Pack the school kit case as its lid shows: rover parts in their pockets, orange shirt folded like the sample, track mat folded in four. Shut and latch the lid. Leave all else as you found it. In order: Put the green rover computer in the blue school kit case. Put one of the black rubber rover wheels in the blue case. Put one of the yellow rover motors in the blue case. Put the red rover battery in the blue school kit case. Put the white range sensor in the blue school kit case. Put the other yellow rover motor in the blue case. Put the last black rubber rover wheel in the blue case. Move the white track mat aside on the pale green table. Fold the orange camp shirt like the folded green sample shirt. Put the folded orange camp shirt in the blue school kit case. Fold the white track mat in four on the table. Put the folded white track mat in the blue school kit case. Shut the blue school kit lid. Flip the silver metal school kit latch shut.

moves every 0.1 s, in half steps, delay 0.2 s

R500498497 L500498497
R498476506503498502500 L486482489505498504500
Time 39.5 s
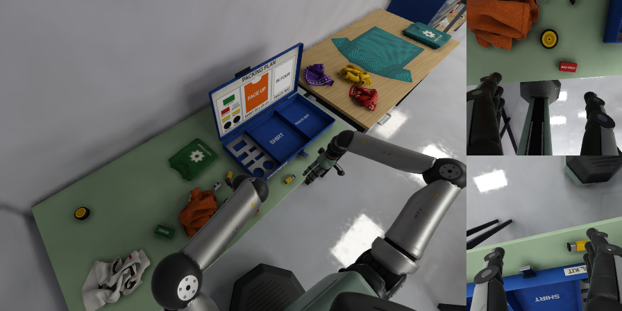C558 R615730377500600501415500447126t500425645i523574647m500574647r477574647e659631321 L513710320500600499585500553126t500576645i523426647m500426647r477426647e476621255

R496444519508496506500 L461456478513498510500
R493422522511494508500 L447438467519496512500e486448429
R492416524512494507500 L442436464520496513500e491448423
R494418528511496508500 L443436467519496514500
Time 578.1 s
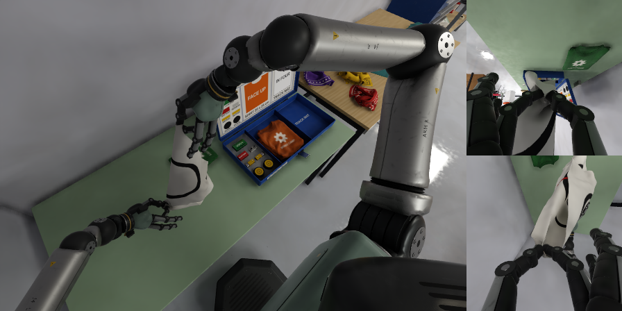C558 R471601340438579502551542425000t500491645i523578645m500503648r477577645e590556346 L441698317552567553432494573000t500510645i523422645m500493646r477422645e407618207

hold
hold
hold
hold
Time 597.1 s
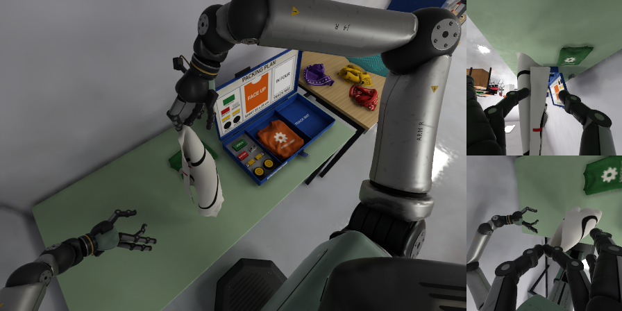C558 R471601340459588475560546565000t500491645i523578645m500503648r477577645e579546338 L421690302554561559431491572045t500532645i523398629m500469647r477397629e407615190

R503498500508480503500
R506498499508480503500
R506498499504488501500
hold
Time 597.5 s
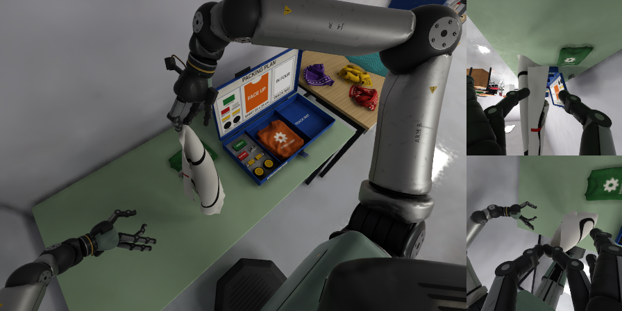C558 R471601340462589474548543576000t500491645i523578645m500503648r477577645e577544336 L421690302554561559431491572045t500532645i523398629m500469647r477397629e407615190

hold
hold
hold
hold
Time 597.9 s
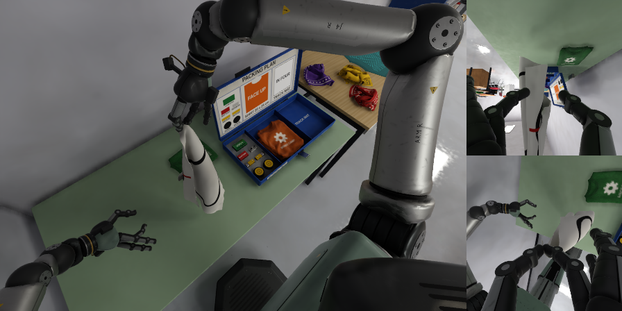C558 R471601340462589474547543577000t500491645i523578645m500503648r477577645e577544336 L421690302554561559431491572045t500532645i523398629m500469647r477397629e407615190

hold
hold
hold
hold
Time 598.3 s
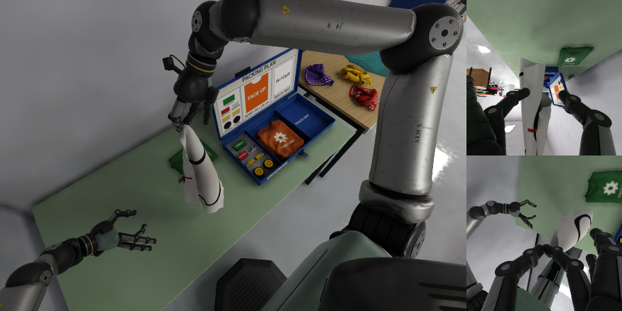C558 R471601340462589474547543577000t500491645i523578645m500503648r477577645e577544336 L421690302554561559431491572045t500532645i523398629m500469647r477397629e407615190

hold
hold
hold
hold
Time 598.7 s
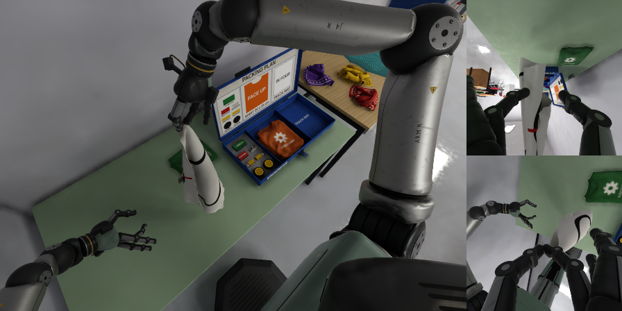C558 R471601340462589474547543577000t500491645i523578645m500503648r477577645e577544336 L421690302554561559431491572045t500532645i523398629m500469647r477397629e407615190

hold
hold
hold
hold
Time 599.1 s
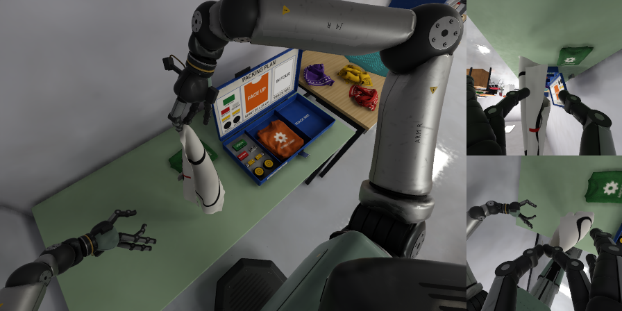C558 R471601340462589474547543577000t500491645i523578645m500503648r477577645e577544336 L421690302554561559431491572045t500532645i523398629m500469647r477397629e407615190

hold
hold
hold
hold
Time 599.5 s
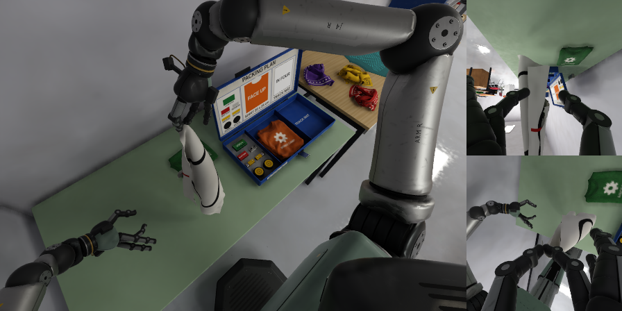C558 R471601340462589474547543577000t500491645i523578645m500503648r477577645e577544336 L421690302554561559431491572045t500532645i523398629m500469647r477397629e407615190

hold
hold
hold
hold
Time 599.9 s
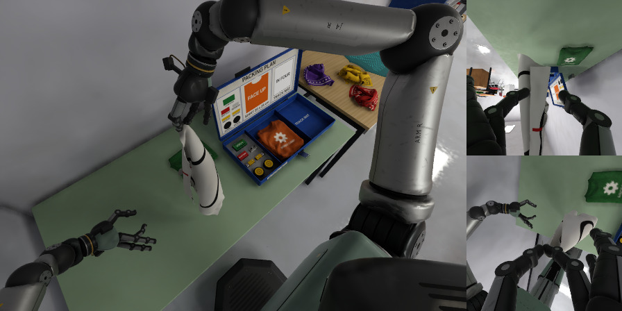C558 R471601340462589474547543577000t500491645i523578645m500503648r477577645e577544336 L421690302554561559431491572045t500532645i523398629m500469647r477397629e407615190

hold
hold
hold
hold
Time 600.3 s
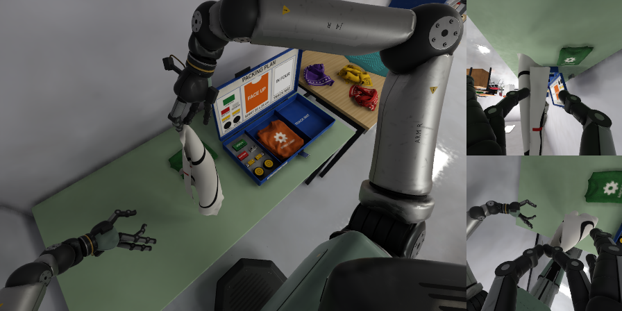C558 R471601340462589474547543577000t500491645i523578645m500503648r477577645e577544336 L421690302554561559431491572045t500532645i523398629m500469647r477397629e407615190

hold
hold
hold
hold
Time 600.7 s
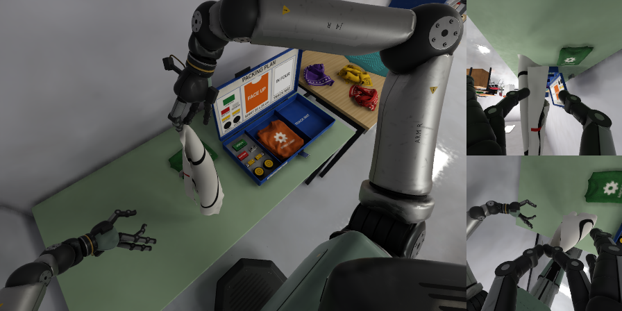C558 R471601340462589474547543577000t500491645i523578645m500503648r477577645e577544336 L421690302554561559431491572045t500532645i523398629m500469647r477397629e407615190

hold
hold
hold
hold
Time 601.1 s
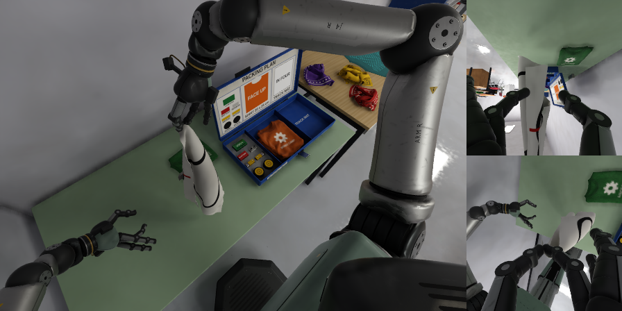C558 R471601340462589474547543577000t500491645i523578645m500503648r477577645e577544336 L421690302554561559431491572045t500532645i523398629m500469647r477397629e407615190

hold
hold
hold
hold
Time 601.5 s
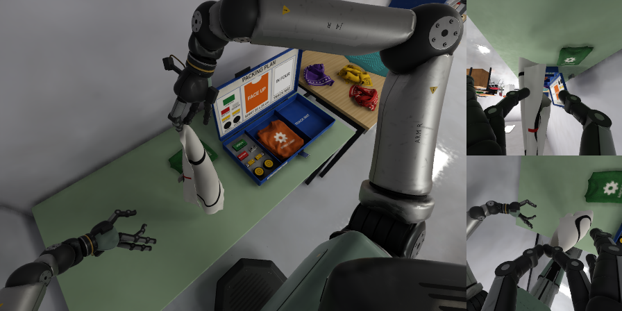C558 R471601340462589474547543577000t500491645i523578645m500503648r477577645e577544336 L421690302554561559431491572045t500532645i523398629m500469647r477397629e407615190

hold
hold
hold
hold
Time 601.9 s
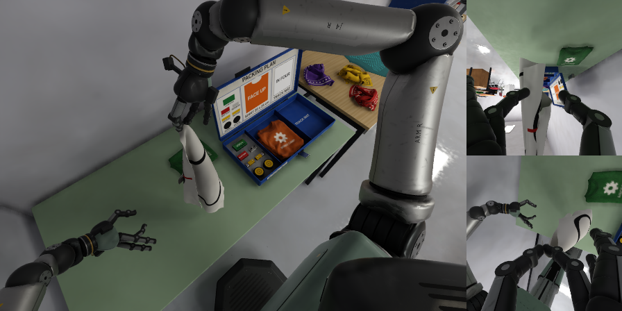C558 R471601340462589474547543577000t500491645i523578645m500503648r477577645e577544336 L421690302554561559431491572045t500532645i523398629m500469647r477397629e407615190

hold
hold
hold
hold
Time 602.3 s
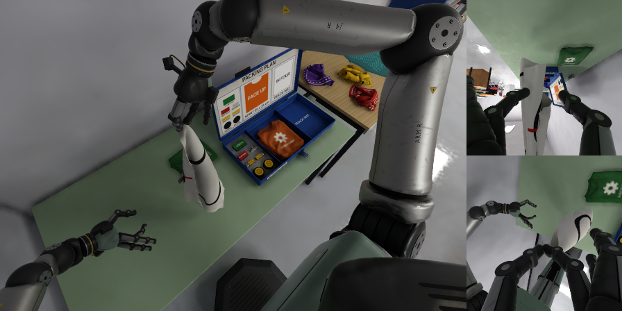C558 R471601340462589474547543577000t500491645i523578645m500503648r477577645e577544336 L421690302554561559431491572045t500532645i523398629m500469647r477397629e407615190

hold
hold
hold
hold
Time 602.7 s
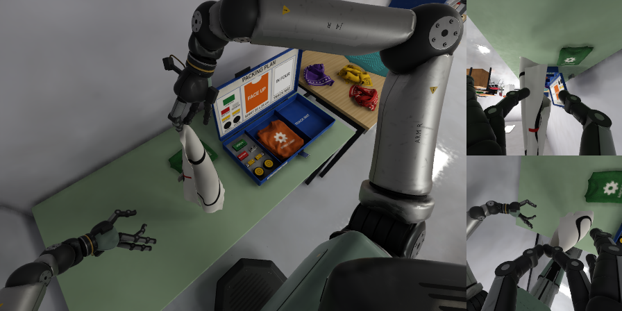C558 R471601340462589474547543577000t500491645i523578645m500503648r477577645e577544336 L421690302554561559431491572045t500532645i523398629m500469647r477397629e407615190

hold
hold
hold
hold
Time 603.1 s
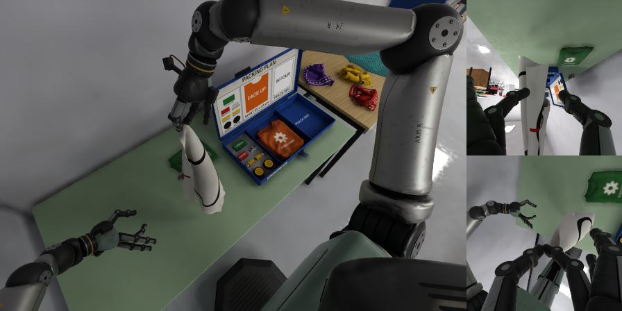C558 R471601340462589474547543577000t500491645i523578645m500503648r477577645e577544336 L421690302554561559431491572045t500532645i523398629m500469647r477397629e407615190

hold
hold
hold
hold
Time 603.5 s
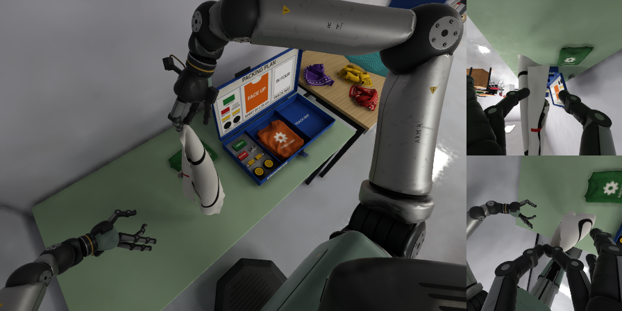C558 R471601340462589474547543577000t500491645i523578645m500503648r477577645e577544336 L421690302554561559431491572045t500532645i523398629m500469647r477397629e407615190

hold
hold
hold
hold
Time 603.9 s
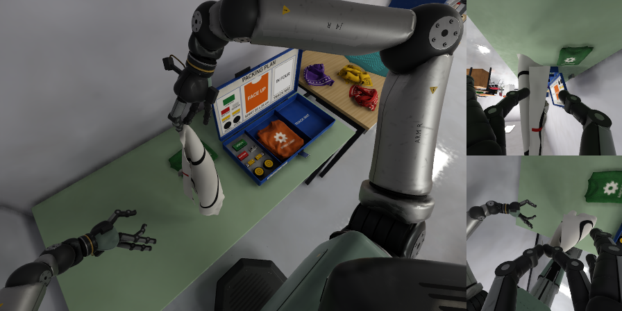C558 R471601340462589474547543577000t500491645i523578645m500503648r477577645e577544336 L421690302554561559431491572045t500532645i523398629m500469647r477397629e407615190

hold
hold
hold
hold
